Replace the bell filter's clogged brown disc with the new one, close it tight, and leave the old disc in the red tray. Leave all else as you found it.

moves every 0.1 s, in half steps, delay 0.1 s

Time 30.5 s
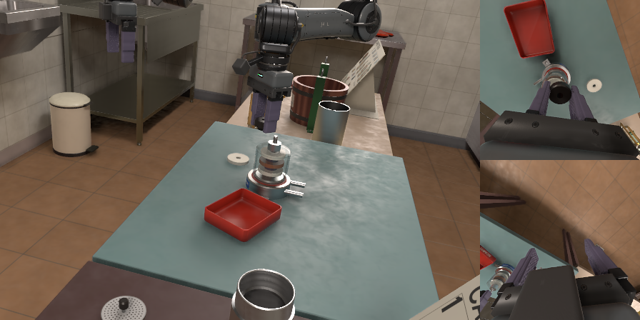C525 R433561518500600500445500583094e455525603 L521580470501600500452501588038e578525533

L432568481500554500500
L446582484500554500500
L464592489499554502500
L475596493499552502500e460494498
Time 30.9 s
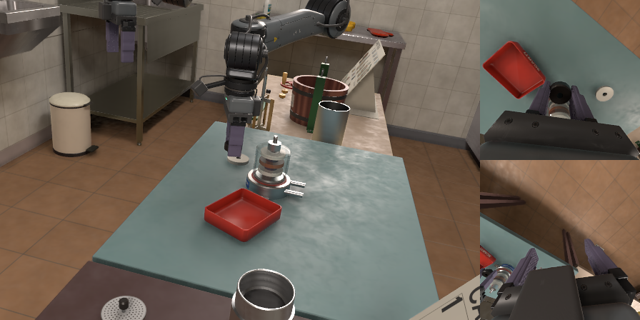C525 R433561518500600500445500583094e455525603 L507596465501600501491500600038e559524534

L486590497497548501500e477494487
L494578498499542502500e484494481
L498556499499526502500
L500534500500510500500
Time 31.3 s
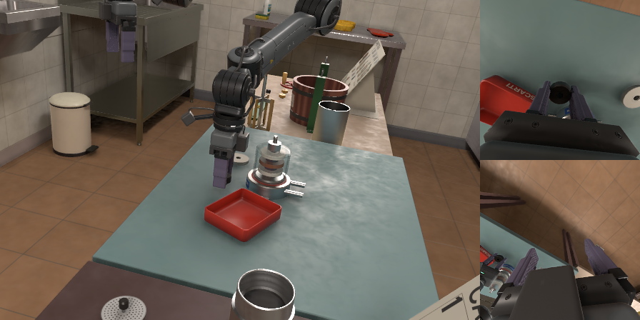C525 R433561518500600500445500583094e455524603 L504614465500600500525500597038e552522531

L501518503500502500500
L500508500500500500516
hold
hold
